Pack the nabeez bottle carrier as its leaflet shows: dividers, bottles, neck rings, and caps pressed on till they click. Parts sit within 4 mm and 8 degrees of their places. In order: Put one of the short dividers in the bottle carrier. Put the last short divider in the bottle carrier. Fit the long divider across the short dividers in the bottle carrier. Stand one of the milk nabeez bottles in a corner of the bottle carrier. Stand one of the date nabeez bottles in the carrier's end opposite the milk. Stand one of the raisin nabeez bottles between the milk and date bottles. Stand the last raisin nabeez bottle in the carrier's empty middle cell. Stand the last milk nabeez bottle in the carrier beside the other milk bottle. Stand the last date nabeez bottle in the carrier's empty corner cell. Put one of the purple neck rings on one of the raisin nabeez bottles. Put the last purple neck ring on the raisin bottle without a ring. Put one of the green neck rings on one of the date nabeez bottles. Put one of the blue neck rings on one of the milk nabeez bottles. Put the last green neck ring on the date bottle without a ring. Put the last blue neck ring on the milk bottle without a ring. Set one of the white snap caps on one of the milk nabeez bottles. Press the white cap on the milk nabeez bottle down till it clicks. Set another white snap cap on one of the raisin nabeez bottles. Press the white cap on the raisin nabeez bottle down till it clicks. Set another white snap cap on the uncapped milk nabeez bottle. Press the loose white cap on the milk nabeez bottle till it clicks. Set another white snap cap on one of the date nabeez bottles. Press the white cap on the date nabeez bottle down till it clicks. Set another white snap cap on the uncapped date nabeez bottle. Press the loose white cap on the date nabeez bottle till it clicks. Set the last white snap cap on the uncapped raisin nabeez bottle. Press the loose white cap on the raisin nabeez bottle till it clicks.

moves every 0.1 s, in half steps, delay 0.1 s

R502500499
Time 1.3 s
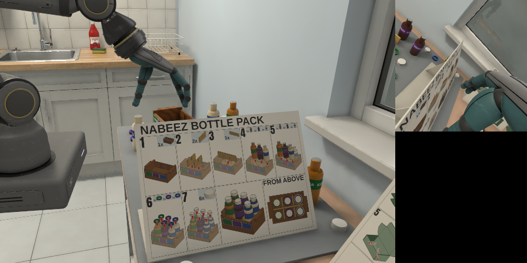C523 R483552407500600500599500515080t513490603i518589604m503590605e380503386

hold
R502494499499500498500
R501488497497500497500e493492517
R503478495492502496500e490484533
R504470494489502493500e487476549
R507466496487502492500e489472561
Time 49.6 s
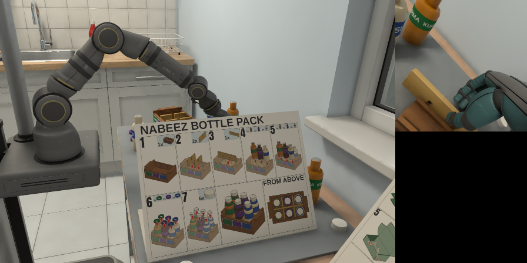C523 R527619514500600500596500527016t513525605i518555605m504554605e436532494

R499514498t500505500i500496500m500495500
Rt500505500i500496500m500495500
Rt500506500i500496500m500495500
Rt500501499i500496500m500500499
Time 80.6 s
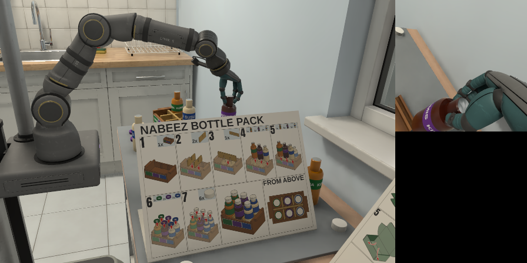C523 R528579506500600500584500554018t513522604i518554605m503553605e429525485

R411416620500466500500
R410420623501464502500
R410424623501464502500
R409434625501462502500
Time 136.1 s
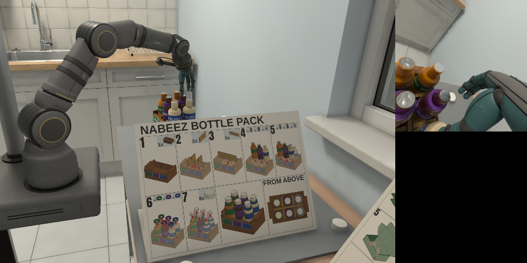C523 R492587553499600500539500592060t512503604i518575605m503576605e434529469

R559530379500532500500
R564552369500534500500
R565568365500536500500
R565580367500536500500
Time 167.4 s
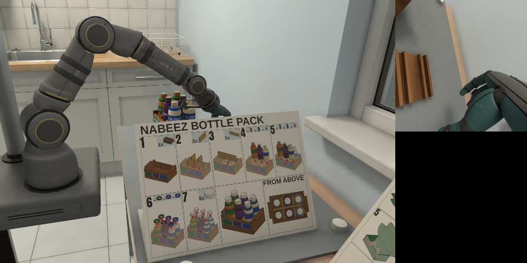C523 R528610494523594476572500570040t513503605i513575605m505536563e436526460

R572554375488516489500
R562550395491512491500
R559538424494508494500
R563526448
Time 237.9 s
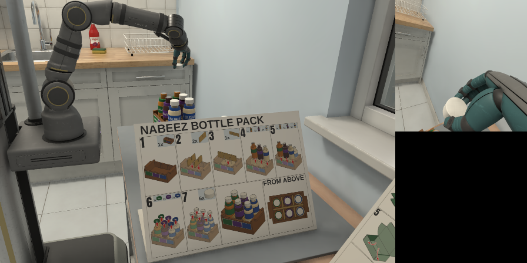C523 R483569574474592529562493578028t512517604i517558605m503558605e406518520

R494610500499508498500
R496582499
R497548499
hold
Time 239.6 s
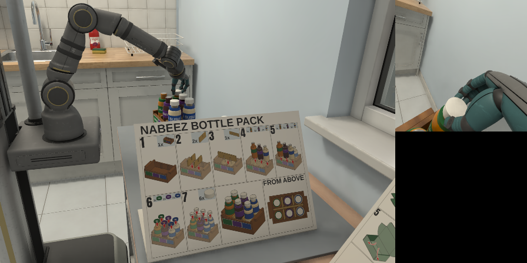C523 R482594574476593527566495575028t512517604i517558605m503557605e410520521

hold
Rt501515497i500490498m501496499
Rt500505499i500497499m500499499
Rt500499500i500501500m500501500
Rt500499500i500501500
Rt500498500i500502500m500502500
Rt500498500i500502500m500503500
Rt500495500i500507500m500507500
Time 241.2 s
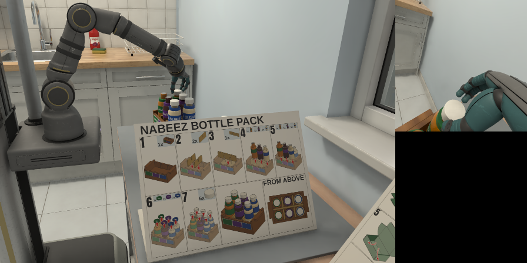C523 R482591574477594525565495576042t513512604i518567605m503566605e409519521

R496476501470470468500
R494488502470468466500
R496502501473472469500
R496508501479476475500
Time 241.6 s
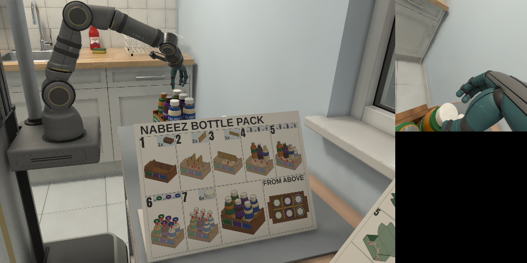C523 R482587574490599508552498585042t513512604i518567605m503566605e405518521

R498508501486484484500
hold
hold
hold
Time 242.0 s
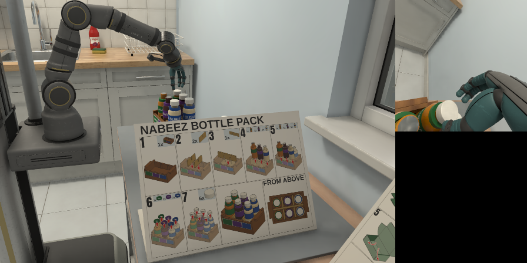C523 R482588574499600500544501590042t513512604i518567605m503566605e404518522

hold
R501502497502500499500t500507500i500494500m500495500
R501504497t500512500i500489500m500489500
Rt500513500i500488500m500489500
R499504498t500503500i500496500m500497501
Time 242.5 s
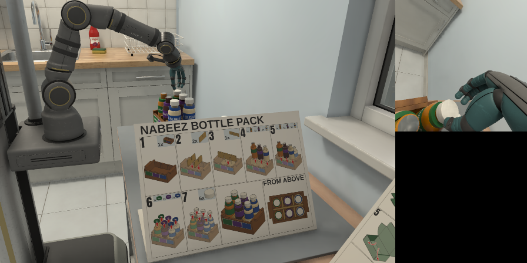C523 R482589574500600500544500590028t513519605i518560606m503560605e404518522

R499506498t500506499i500496499m500499500
Rt500501500i500497500m500498500
R502504499t500504500i500496500m500495500
R502506499t500499500i500499500m500499500
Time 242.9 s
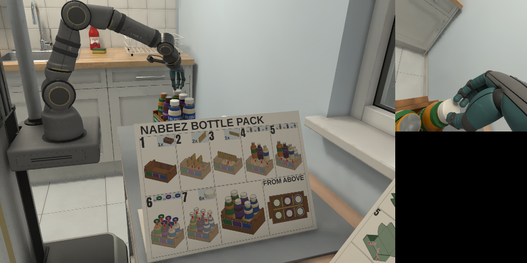C523 R482590574500600500544500590018t513524604i518554605m503556605e404518522

R502514499t501508498i500494498m500497499
R499522498t500501500i500499500m500498500
R499530498t500505499i500496499m500497499
R499538498t501509497i499494498m500496499
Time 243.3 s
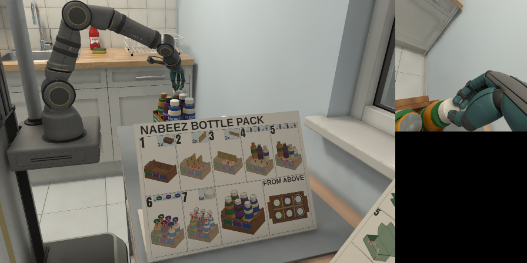C523 R482591574500600501544499590010t513528604i518550604m503552604e404518522

R502538499t501515495i499491497m501495499
R502534499t501514495m501496499
R503518503
R503498501t500505499i500498500
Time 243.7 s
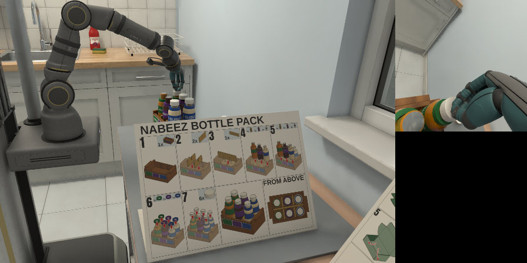C523 R482592573501600501544499590000t514536600i517543602m504546602e405518522

R500478500t500502500i500500501m500502502
R500462500t500501501i500501501
R500462500t500499501i500502501m499503501
Rt500491503i501507502m499505502
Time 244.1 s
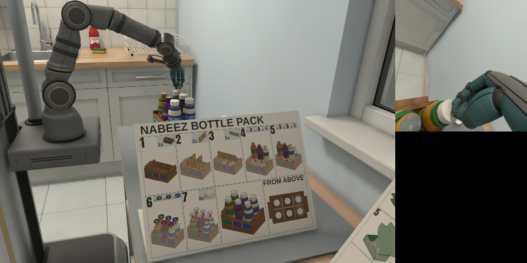C523 R482588574500600500544500590000t513536602i517545603m504548604e404518521

Rt500491503
R502496499
hold
hold
R518488503501502502500t500495500i500505500m500505500
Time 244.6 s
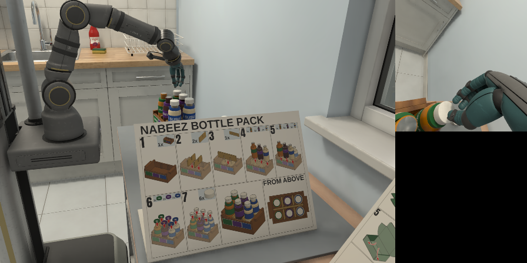C523 R482586574500600500544500590012t513527605i518552605m503552605e403517521

R535482510502506506500t500489500i500511500m500510500
R558492515504508507500t500484500i500516500m500514500
R574518520506512511500t500483500i500517500m500515500
R590558523508514512500m500512500
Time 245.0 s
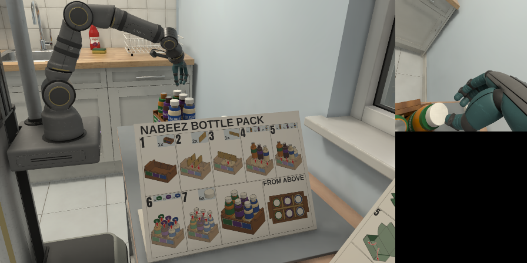C523 R486584575498600501546500589029t513519605i518561605m503561605e406519523

R602594527509516514500i500506500
R606624528509516514500
R604642529509516514500
R599648526511514513500e608624534
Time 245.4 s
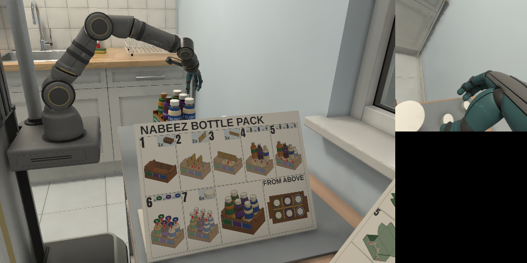C523 R498593578492600505552500586052t513507605i518572605m503572605e422528528

R587646522510514511500
R566626516507510508500
R541598510
R520560504503504501500
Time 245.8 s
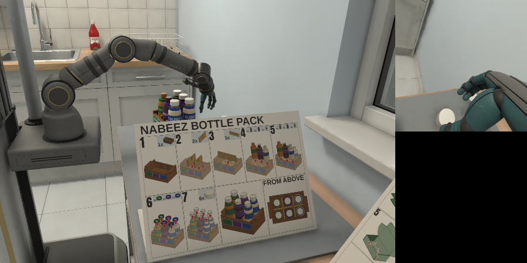C523 R514618583484598511558501581053t513506605i518572605m503572605e438547533

hold
hold
hold
hold
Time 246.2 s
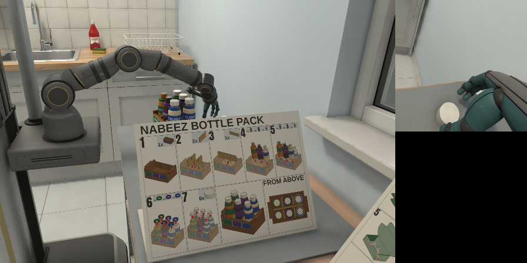C523 R516626584483598512560500580053t513506605i518572605m503572605e441553533

hold
R500510500t500505500i500495500m500495500
R497520499
R497528499i500495500m500495500
R497526499t500504500i500495500m500495500
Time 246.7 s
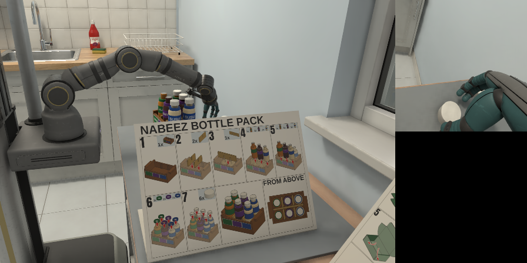C523 R516627584483598512560500580046t513510605i518568605m503569605e441554533

R499518498t500504500i500495500m500495500
Rt500504500i500495500m500495500
R500504500t500504500i500495500m500495500
Rt500504500i500495500m500495500
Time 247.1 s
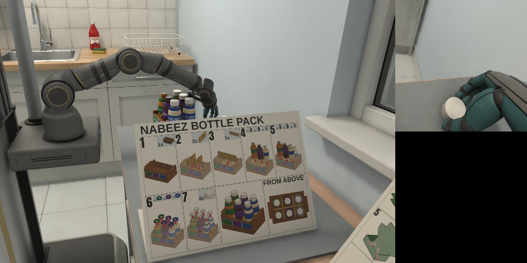C523 R516630583483598512560500580036t513514605i518563605m503563605e442555533

Rt500504500i500495500m500495500
Rt500505500i500495500m500495500
Rt500500499i499500500m500494500
Rt500504499i500497499m500499499
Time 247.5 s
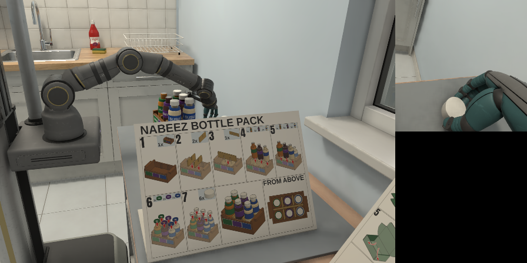C523 R516630584483598512560500580030t513516605i518559606m503558606e442555533

Rt501512497i499493498m501497498
R499494498t501520496i500488497m501496498
R497474499502498499500t501521495i499488497m501494498
R492446496m500494498
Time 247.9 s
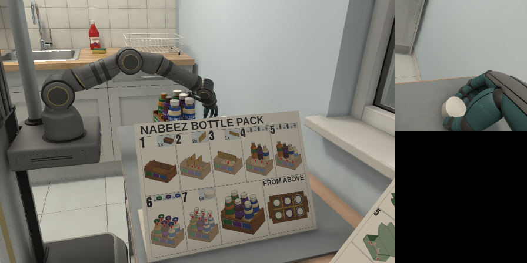C523 R516630584483598512560500580028t513517604i518558605m504558605e442555533

R478410490502494499500i499487496
R461380484500490500500
R440362478500484500500
R423356473499480503500
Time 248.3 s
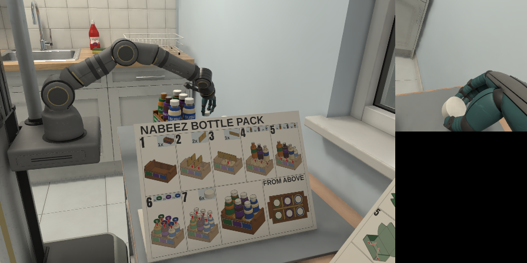C523 R513617582484598512557499582027t513518604i517558605m503557605e438548532

R411358468501476502500
R402364465501474502500
R392378460500470500500
R383398459498468501500
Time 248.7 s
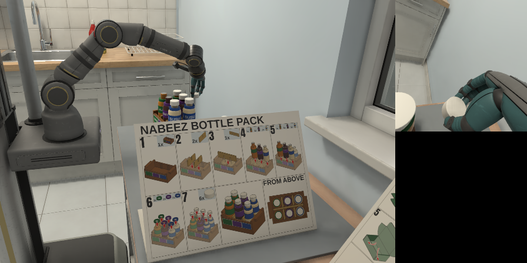C523 R499595578482598510547499588027t513518604i517558605m503557605e427532527

R387428459498468501500
R395458463499470503500
R399484464499472503500
R400502466501472502500
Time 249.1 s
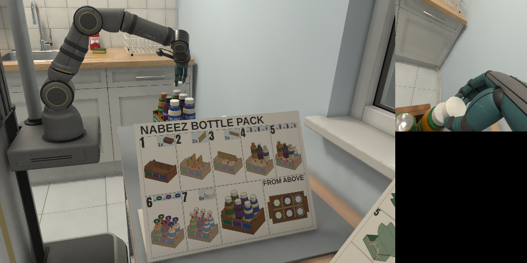C523 R482584572481598507532499595027t513518604i517558605m503557605e414522522

R417518471501478502500
R442530479501484502500
R471528489
hold
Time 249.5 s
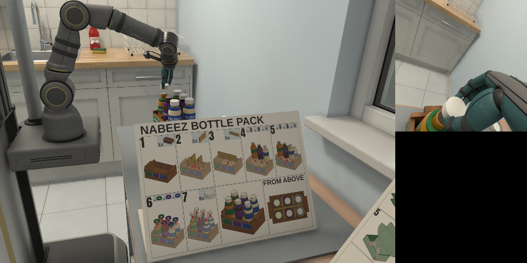C523 R469587568480598505521499598027t513518604i517558605m503557605e405518518

hold
hold
hold
R503506497499500498500
R505512496501500496500
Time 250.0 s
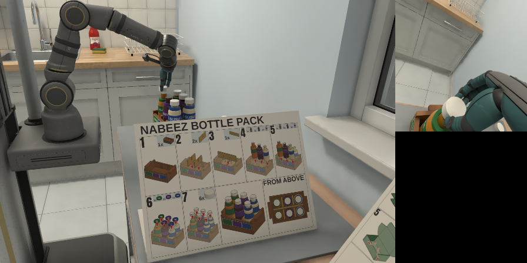C523 R468588568479598505520500598027t513518604i517558605m503557605e405518518

R505520496
R503522497
R501524497
R501522497
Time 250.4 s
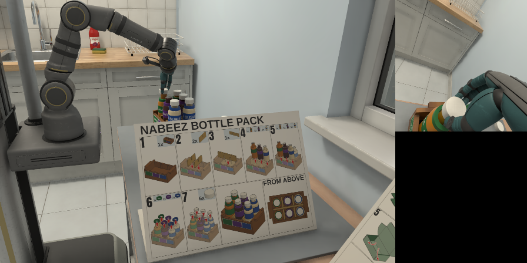C523 R469591567481598505520499598027t513518604i517558605m503557605e405518518

R502518499
R502514499
hold
hold
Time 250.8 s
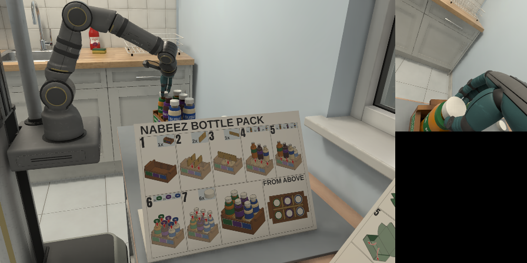C523 R469594567481598505520499598027t513518604i517558605m503557605e406518519

hold
Rt501510498i500494499m500497499
Rt499500500i500500501m500500501
Rt500499500i500501500m500501500
Rt500498500i500501500m500502500
Rt500498500i500502499m500502499
Rt500498500i500503500m500503500
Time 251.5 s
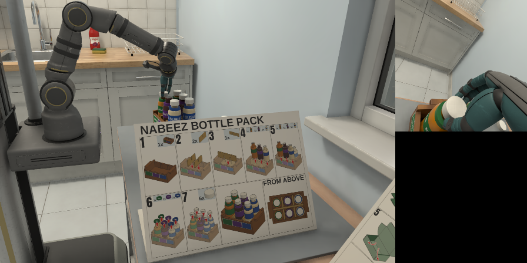C523 R469594567481598505520499598031t513516604i518560605m503559605e407518519

Rt500495500i500506500m500507500
Rt500497500
hold
hold
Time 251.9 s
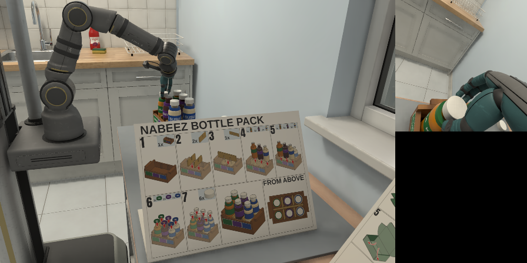C523 R469594567481598505520499598041t512512604i518565605m503565605e407518519

R499486498499498498500
R499462498500494494500
R497452499498484488500
R497456499497470478500
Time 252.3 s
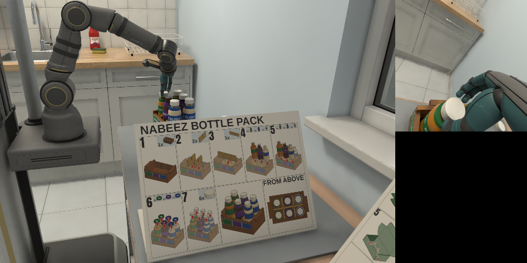C523 R469592567483598504518499598042t512512604i518566605m503566605e406518518

R495476497496462474500
R495496497497462472500
R495506497497470478500
hold
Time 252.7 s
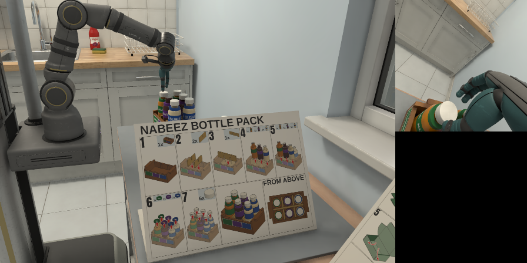C523 R468588567496600500499500600042t512512604i518566605m503566605e403517518

hold
R502500499499496498500
hold
hold
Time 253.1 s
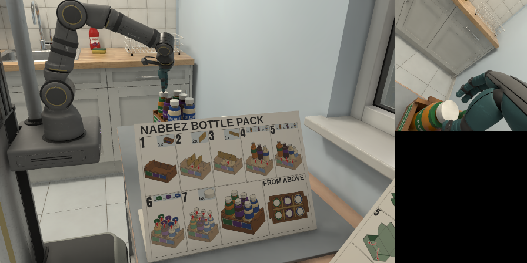C523 R468588567500600499494501600042t512512604i518566605m503566605e403517518

R501502497t500504500i500497500m500497500
R501502497503500501500t500510500i500492500m500492500
R501504497t500513500i500488500m500488500
R502504499t500512500i500489500m500489500
R502504499t500504499i500497499m500499499
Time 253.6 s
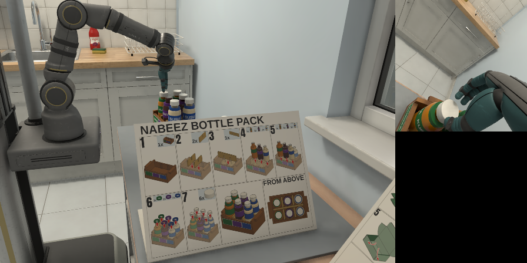C523 R468589566500600500493500600028t512519605i518560605m503560605e403517518

R500504500t500499500i500498500m500499500
R500504500t500499500i500499500
R500506500t501507499i500494499m500496500
R502512499t500501500i500498500m500499500
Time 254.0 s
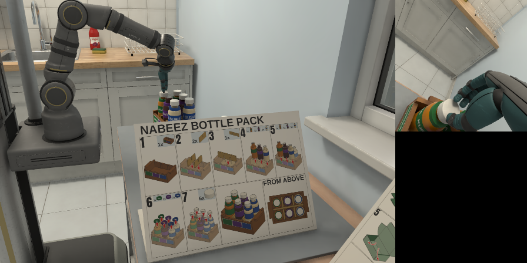C523 R468590566500600500493500600019t512523604i518555605m503556605e403517518

R502522499t500502500i500499500m500499500
R501530497t500507498i500495499m500497499
R501536497t501514495i500491497m501495498
R501538497t501517494i499490496m501495498
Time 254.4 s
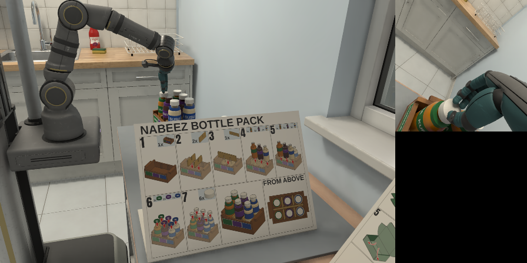C523 R468591567500600501493499600013t513526604i518551605m503553605e404517518

R502534499
R501518504t501511497i499495498
R500500506
R500480506
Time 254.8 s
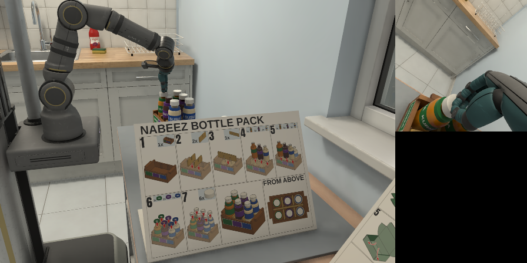C523 R469591566500600501494499600000t514535600i517544602m504549602e404517518

R501464504m500499501
R501464502t500503499i500498500
Rt499489504i501507503m499504503
R499490498
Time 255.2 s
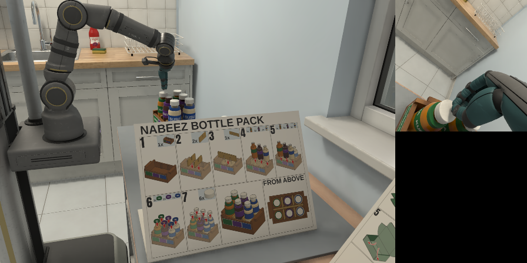C523 R468587567500600500493500600000t514537601i517545603m504548603e403517518

hold
Rt500496501
Ri500501500
hold
